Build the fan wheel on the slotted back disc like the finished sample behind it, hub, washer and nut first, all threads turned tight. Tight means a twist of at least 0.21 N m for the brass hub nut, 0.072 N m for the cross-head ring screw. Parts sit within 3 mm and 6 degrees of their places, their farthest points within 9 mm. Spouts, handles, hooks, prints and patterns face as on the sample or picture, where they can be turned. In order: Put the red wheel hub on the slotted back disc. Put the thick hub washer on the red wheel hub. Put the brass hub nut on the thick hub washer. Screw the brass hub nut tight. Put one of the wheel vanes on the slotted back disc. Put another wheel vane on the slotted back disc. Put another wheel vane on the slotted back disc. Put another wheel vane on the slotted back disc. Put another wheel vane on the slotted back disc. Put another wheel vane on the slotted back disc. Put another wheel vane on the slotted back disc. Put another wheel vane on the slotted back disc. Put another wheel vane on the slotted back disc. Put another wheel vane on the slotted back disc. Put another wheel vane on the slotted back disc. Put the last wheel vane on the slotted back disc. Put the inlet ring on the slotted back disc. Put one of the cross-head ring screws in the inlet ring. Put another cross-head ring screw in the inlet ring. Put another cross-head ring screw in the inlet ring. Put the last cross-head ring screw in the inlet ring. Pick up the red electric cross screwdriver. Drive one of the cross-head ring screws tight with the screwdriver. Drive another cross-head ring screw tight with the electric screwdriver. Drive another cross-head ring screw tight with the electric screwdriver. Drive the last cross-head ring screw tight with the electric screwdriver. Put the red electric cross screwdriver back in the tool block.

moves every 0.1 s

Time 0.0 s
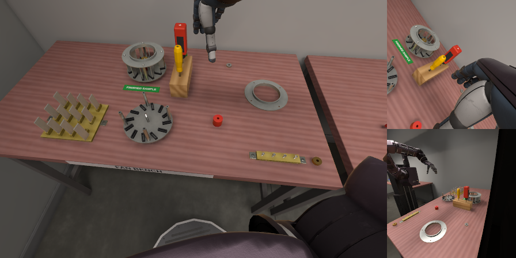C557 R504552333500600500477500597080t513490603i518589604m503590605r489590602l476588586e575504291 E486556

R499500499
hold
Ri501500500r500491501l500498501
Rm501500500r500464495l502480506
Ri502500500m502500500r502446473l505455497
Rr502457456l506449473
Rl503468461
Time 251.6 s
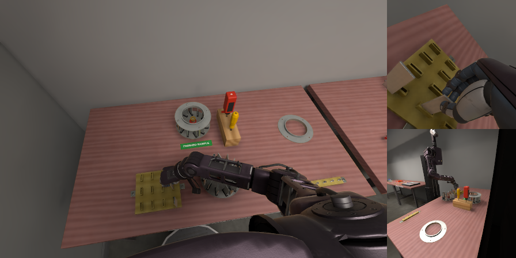C557 R476683303498599510401500486005t513532603i520550605m506549604r492534554l482533549e557619280 E486556

Rt500501501i500496500m500497501r500500501
Rt500505500i500495500m500495500
Ri500495500m500495500
Rt500500499i500495500m500499500
Rt501505498i500499499m499498498
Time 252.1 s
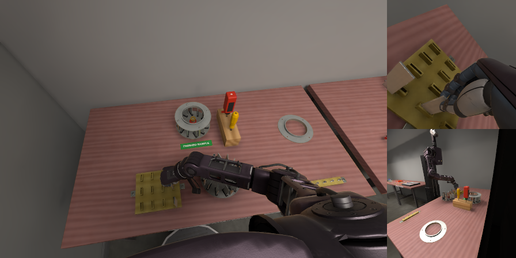C557 R476683303498599510401500486000t512532605i520545606m506545606r492534555l482533550e557619280 E486556

Rt501511496i499497498m499495497r500500498l500500499
Rt502517494i499496497m499493496l501500498
R499499500i499494498r500500497
R499492500l501500498
R499481500i498494498r500500498l501500498
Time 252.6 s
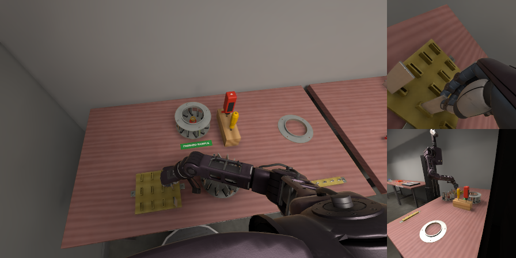C557 R476682303498599510401500485000t513534604i520545605m505545605r492534553l483533548e558619280 E486556

R499465500m500492496r500500498
R499452499r500500498l500500498
R500443500
R502441500i499493497r500500498l500500498
R511447501500504500500
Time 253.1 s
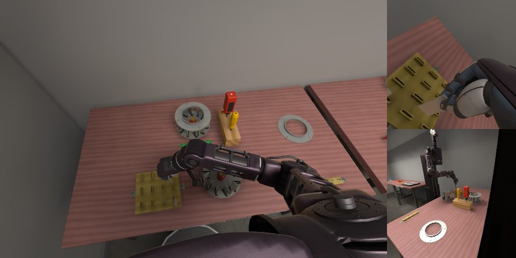C557 R476660303498599511401500486000t513534604i519545605m507545605r492534550l482533545e563614284 E486556

R521457502501508501500
R530473503503513502500m498493497r500501498l500501499
R535487503504517502500
R537496504504520502500
R537499504504521502500
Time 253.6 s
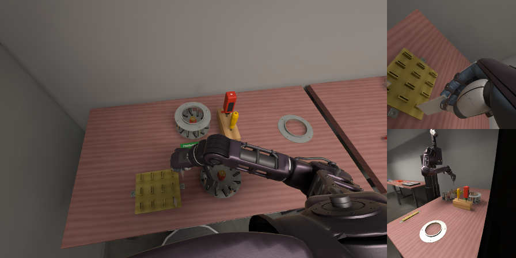C557 R490647305498599516400497508000t513534604i520545605m505545606r492535548l482534544e577609279 E486556

R537501504505520502500
R537501504505520502500
R538501504505520502500
R538500504504521502500
R538500504504521502500
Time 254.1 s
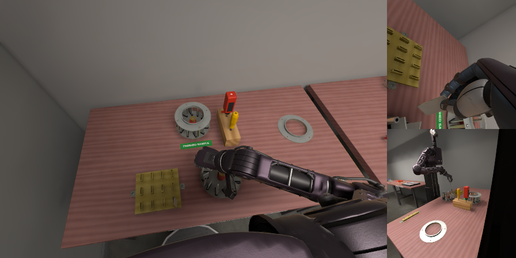C557 R509648307501597523409491541000t513534604i520545605m505545606r492535548l482534544e592603264 E486556

R537500505505521502500e519488465
R537500505505520502500e516489464
R537500505505520502500t501514494r499501499l500501499e513490465
R538501505505520502500
R537501505505521502500
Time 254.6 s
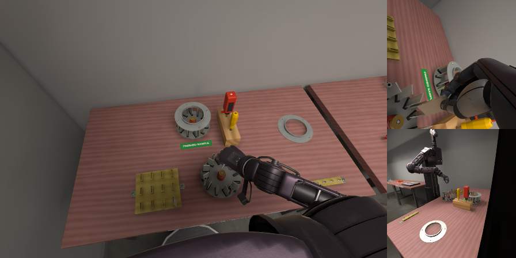C557 R528647310505596529428484567000t513534604i520545605m505545606r491535547l482535543e599598248 E486556

R536504505505521502500
R534509505504520502500
R529519504503515501500
R522528503502509500500
R512536502
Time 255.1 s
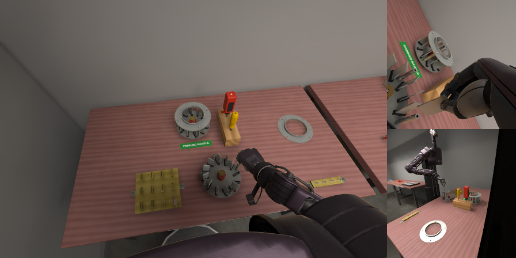C557 R544654312511594532449477583000t513534604i520545605m505545606r491535547l482535543e597599234 E486556

R504540501
R500542500500500500500
R498541500
R499534500
R498526500
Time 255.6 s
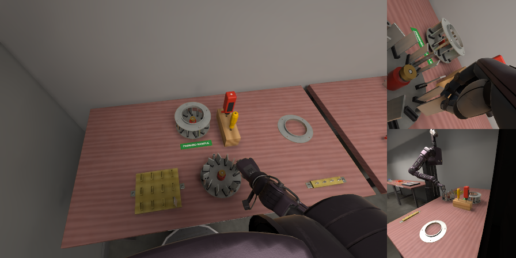C557 R545673312511594533450477583000t513534604i520545605m505545606r491535547l482535543e588608230 E486556

R499514500
hold
Rt500514495r500501500
hold
hold
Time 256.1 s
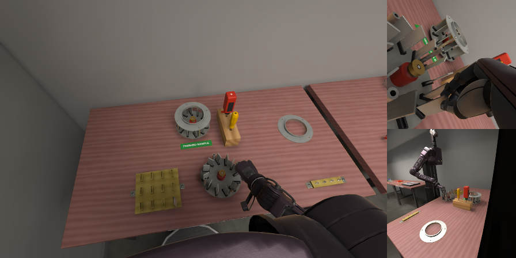C557 R545676312511594533450477583000t512534604i520545605m505545606r491536547l482535543e586610230 E486556

hold
R499500501
hold
R499500502
hold
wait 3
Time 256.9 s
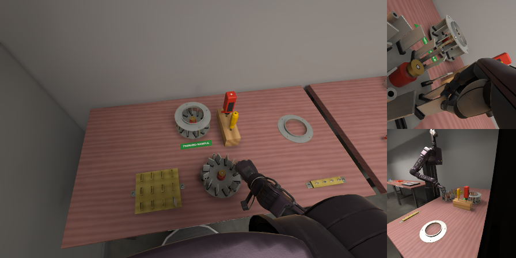C557 R545676313511594533450477583000t512534604i520545605m505545606r491536547l482535543e586610230 E486556

R498500500502500498500
R497501500503500497500
R497502500
R498503501
R499503501501500500500
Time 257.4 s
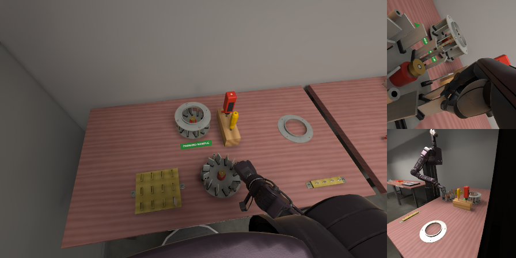C557 R545677313514593535449476583000t512534604i520545605m505545606r491536547l482535543e584612229 E486556

R499503500
R499502499
R498502500
R498502500499500499500
R497501500498500499500
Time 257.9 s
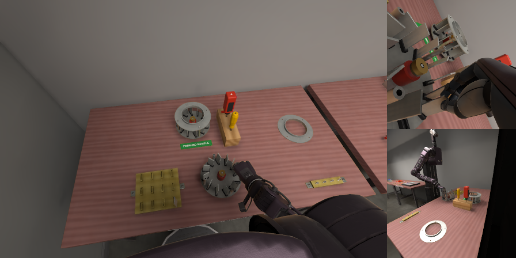C557 R544678313514593535449476583000t512534604i520545605m505545606r491536547l482535543e582613228 E486556

R498501503495500501500
R499501506492501502500
R501501508490501503500
R501501507490500503500t502514495m500492496
R501502507491498503500
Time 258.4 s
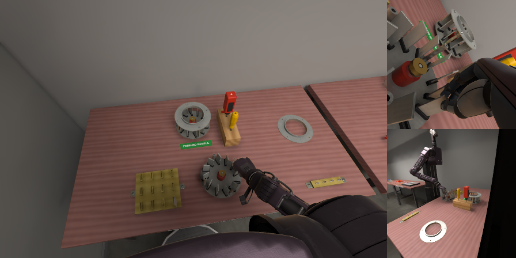C557 R544679315511597523450485586000t512534605i520545605m506545606r491536547l482535543e588610237 E486556

R501502507492497503500
R502502506493497502500
R502502503496496501500
R501501501498496501500
hold
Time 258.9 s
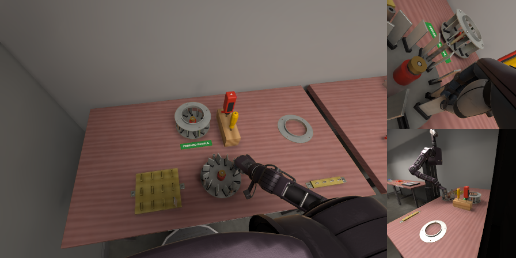C557 R545680316507599515446491583000t513534605i520545605m507545605r491536547l482535543e593605247 E486556

R499500500500501500500
hold
hold
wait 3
R499500500500501500500t500512496i498494498m498494497
Rt500508497i499496498m499496497
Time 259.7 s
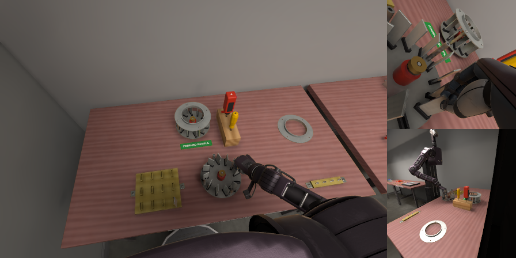C557 R545680316507599516447491584000t513534605i520545605m506545606r491536547l482535543e593605247 E486556

Rt500503499i500499499m500498499
Rt500499500i501501500m501501500
Rt500497500i500503500m501503500
Rt500496500i500504500m500504500
hold
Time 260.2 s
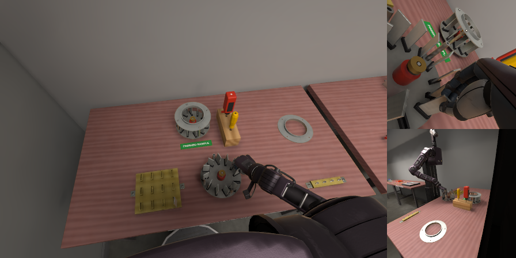C557 R545680316507599515448490585005t512530605i520549605m507548605r491536547l482535543e593606246 E486556

Ri500501500
Rm500502500
Ri500499500
R498500500
R498500499
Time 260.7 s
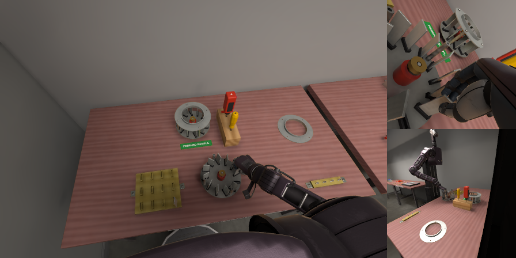C557 R545680316507599516448490585007t513529605i520549605m507550605r491536547l482535543e593606246 E486556

R497500499m501501500
R498498499
R498492499m499500500r500499504l500499503
R498483499t500495500i500505500m498504500r500499503
R497471499r500498505l501498505
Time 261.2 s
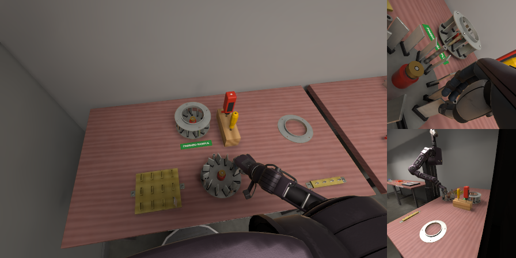C557 R544676316507599515448490585012t513527605i520551605m506552605r491535550l482534545e594604246 E486556

R493463497500499500500r500500503l500500503
R482470492499493500500r500501503l500500503
R470484487497487500500r500500502
R462496484497482499500
R457501482497480499500l501500501
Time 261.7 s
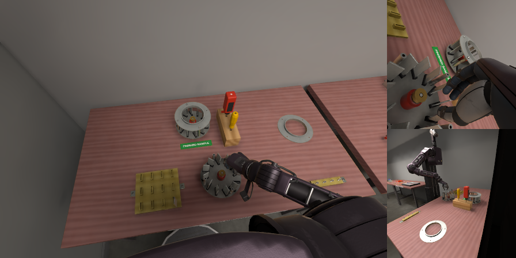C557 R533666310505599514434493574017t513524605i520554605m505554605r491535554l481534549e597600250 E486556

R456503481496480500500r500500501
R456503481496480500500r500500501
R457502481496480500500l500499501
R457502481496479500500r500499501
R457502481496479500500
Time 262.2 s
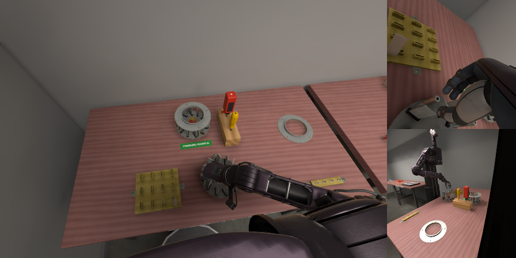C557 R512668301502600509412497548017t513524605i520554605m505554605r491534555l482533550e591605259 E486556

R457503481496480500500
R457503481496480500500
R457503481496480500500
R457502481496480500500
R457503481496480500500
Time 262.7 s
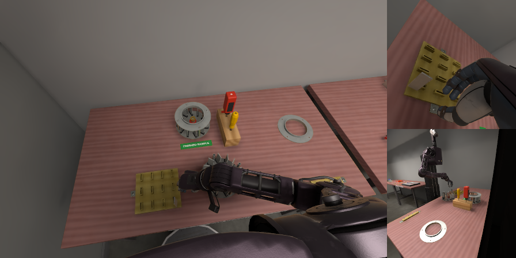C557 R492669292500600503401500517017t513524605i520554605m505554605r491534556l482532550e579612270 E486556

R461511483497483500500
R467519485497486500500
R479522491498492500500
R489519495
R497512499
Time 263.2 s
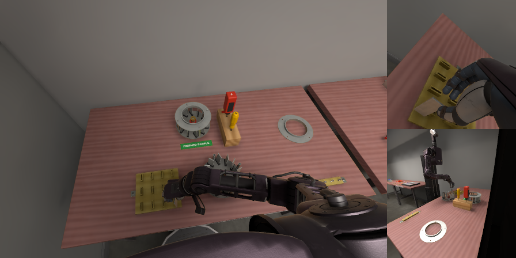C557 R481677287500600500400500500017t513524605i520554605m505554605r491534556l482532550e567618275 E486556

hold
hold
hold
hold
R498505499
R497510499t500504500i500497500m500496500
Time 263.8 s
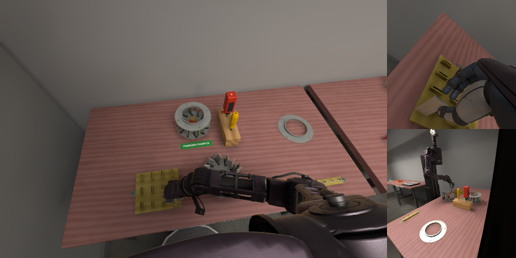C557 R481679287500600500400500501017t513524605i520554605m505554605r491534556l482532550e566618274 E486556

R497513499t500506499i500499500m500498500l501500499
R498512499t500503500i500497500m500497500l501500500
R499508499t500505499m500498499
Rt500499500m500499500
Rt500499500
Rt500503500i500496500m500496500
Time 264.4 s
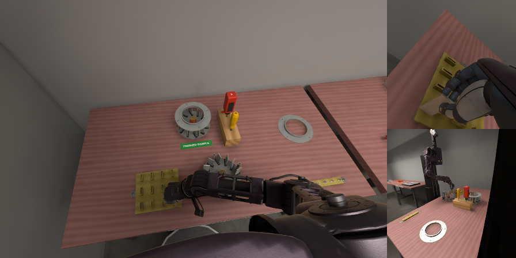C557 R481683286500600500400500501009t513529604i520550605m505551605r491534556l482532550e565619273 E486556

Rm500495500
Rt500504500i500496500m500495500
Rt500504500i500496500m500495500
R499500500t500501500i500496500m500495500
Rm500499500
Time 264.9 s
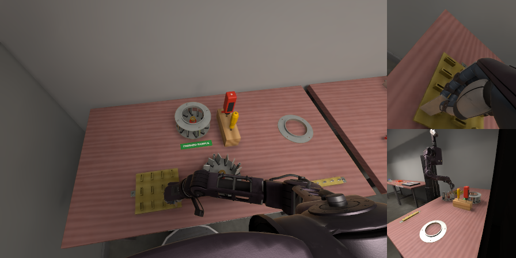C557 R481683287500600500400500501000t513532605i520545605m506545606r491534556l482532550e565619274 E486556

Rt501507498i499499499m499498498r500500499l500500499
Rt501513495i498497498m499496497r500500497l500500498
R499499500t502516494i498496498m499494497
R499491500t501514495i499494498m500494497l501500498
R499481500i499493497m500493496r500500498l501501498
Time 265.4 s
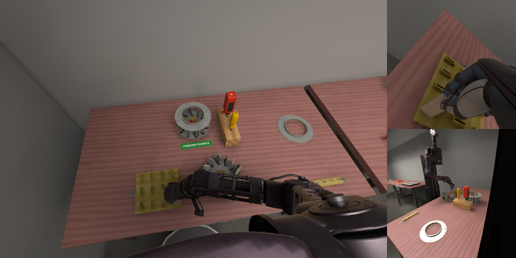C557 R481682287500600500400500501000t513534604i520546605m505545605r492534553l482532548e565619274 E486556

R499464500t501512495r500500498
R499450500m499493497r500500498l500500498
R500440500
R503440500t501513495r500500498l500500498
R510449503500504500500
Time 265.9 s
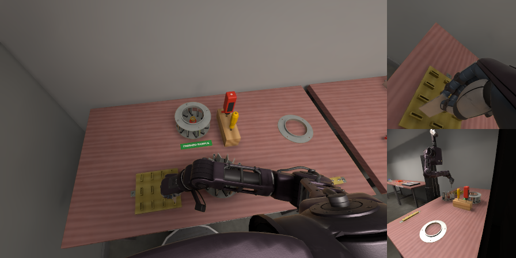C557 R481659287500600500400500501000t513534604i520545605m505544605r492533550l482533545e570615278 E486556

R519461507499510500500
R526477510498516500500r500501498l500501499
R528489510497519501500
R529496510497521501500
R529499510498522501500
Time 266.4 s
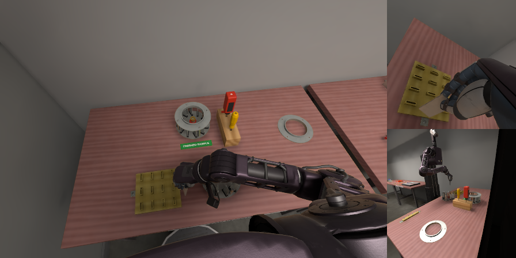C557 R493648291498600497403499526000t513534604i520545605m505544605r492534548l482534544e581609275 E486556

R529500510498522501500r500501499l500501499
R529501510498522501500
R529500511497521501500
R529500511497521500500
R528500511498522500500
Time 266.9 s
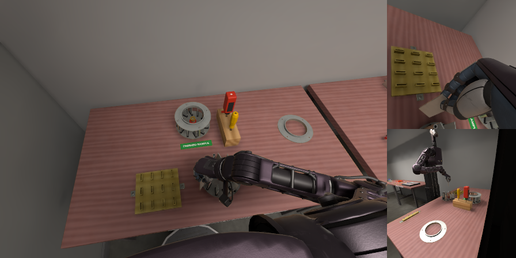C557 R507648296495600494419500558000t513534604i520545605m505544605r492535547l482535543e592602266 E486556

R528500510498522500500
R529500510498522501500
R530500510498521501500
R530500511497522501500
R529500511497522500500
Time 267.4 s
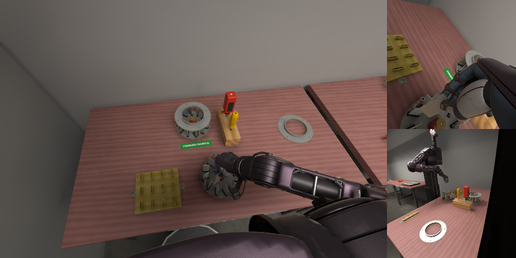C557 R521648301491599492445501583000t513534604i520545605m505544605r492535547l482535543e600594259 E486556

R529500511498522500500
R528501510498521500500t500513495r499501500
R529500510498521500500
R529501510497522501500e508486494
R529503510497522501500e507488494
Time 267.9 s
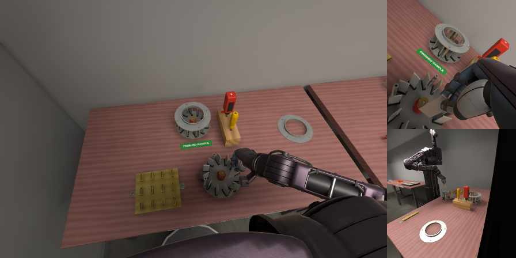C557 R536648306487599492478505597000t512534604i520545605m505544605r491536547l482535543e604588254 E486556

R528507511498521500500e504494493
R524516509498516500500
R519525507499511500500
R512534504
R505540502
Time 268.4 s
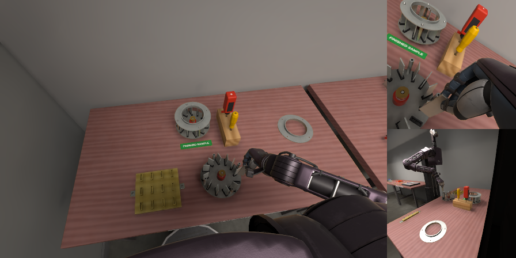C557 R547657310484598493502508600000t512534604i520545605m505544605r491536547l482535543e604589250 E486556

R500543501
R499543500
R499536500
R499527500
R499514501
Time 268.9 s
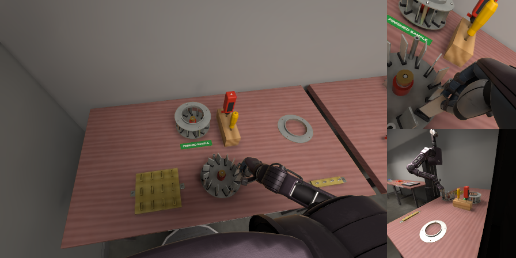C557 R547675310484598493501508600000t512534604i520545605m505544605r491536547l482535543e597601246 E486556

R498506500
hold
hold
hold
R499499500501499499500
R498500500502496498500
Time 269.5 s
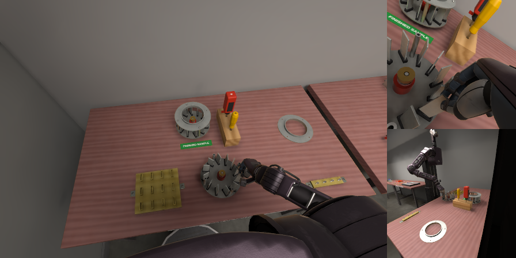C557 R547676310484599493501507600000t512534604i520545605m505544605r491536547l482535543e596602246 E486556

R498501500502495498500
R498502500
R499502501
R499503500
hold
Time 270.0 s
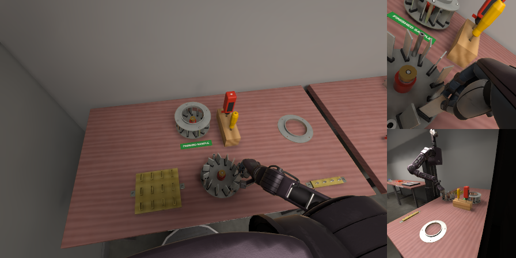C557 R547677310486599494497505600000t512534604i520545605m505544605r491536547l482535543e596602246 E486556

R499502500
R500502500501500500500
R501502500
R500501499503500498500
R497501497505501496500
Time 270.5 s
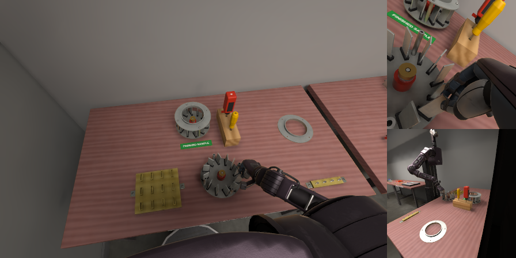C557 R548678310487599496497504600000t512534604i520545605m505544605r491536547l482535543e595603245 E486556

R494502495507501494500
R493502494507501493500
R494502495507499492500t499512496m500493496e489509488
R494502496506498492500e491507491
R494502497505497493500e491507492
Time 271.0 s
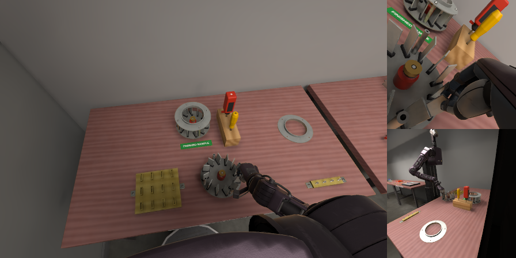C557 R546680308498600507496493600000t512534604i520545605m505544605r491536547l482535543e590608238 E486556

R495503497503497495500e494505494
R497503498502496498500
hold
R499502500500498500500
R499500501500501500500t500513495
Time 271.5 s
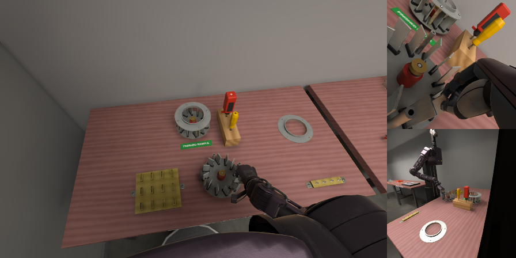C557 R545680308502599510491490599000t512534604i520545605m505544605r491536547l482535543e588609237 E486556

R499500501500502500500
R499500500
hold
hold
hold
R499500501499501500500t500511495i499495498m500495497
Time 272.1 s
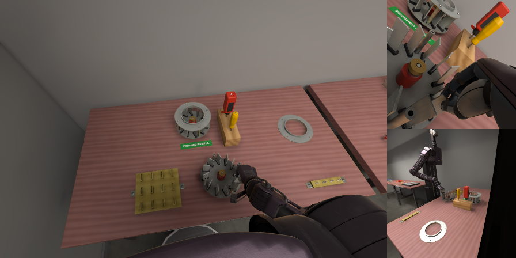C557 R545680308502599510493490599000t512534604i520545605m505544605r491536547l482535543e588609236 E486556

Rt500507497i499497499m500496498
Rt500502499i500499499m500499499
Rt500499500i500501500m500501500
Rt500497500i500503500m500503500
Rt500497500i500503500m500503500
